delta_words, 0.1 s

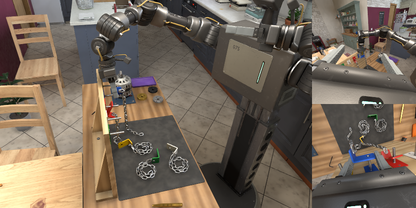R -168 572 849, 17 97 -17, 23 -21 -95, 60. L 238 235 685, -86 7 50, 49 33 81, 110. Base. Camera 872, 1 60 80, 100 -2 0

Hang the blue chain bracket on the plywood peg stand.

R up 1 tipaway 0 close 10 L right 1 B500500500
